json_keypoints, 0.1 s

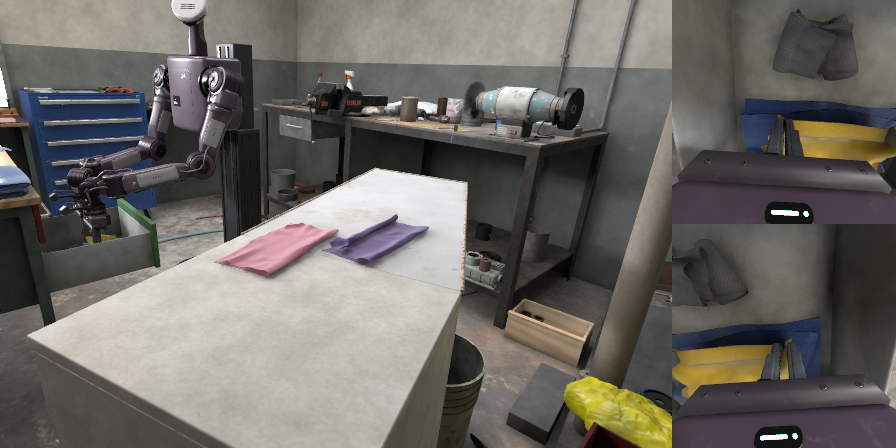R 511 -98 555, 7 0 -100, -7 -100 0, 9. L 523 70 556, 7 0 -100, -6 -100 0, 3. Base. Camera 915 1586 1160, -68 -65 -34, -70 71 4
{"right": {"points": [502.8, -97.9, 675.1, 511.9, -83.8, 555.4, 510.0, -113.2, 555.4]}, "left": {"points": [515.3, 70.2, 675.7, 522.5, 58.9, 555.9, 523.9, 81.8, 556.0]}, "base": [0.0, 0.0, 0.000]}

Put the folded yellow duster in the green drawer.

{"right": {"points": [513.1, -97.9, 664.2, 520.6, -85.7, 544.4, 518.9, -111.3, 544.4]}, "left": {"points": [524.7, 70.8, 664.2, 530.6, 59.4, 544.4, 532.0, 81.2, 544.3]}, "base": [-0.1, 0.0, 0.000]}
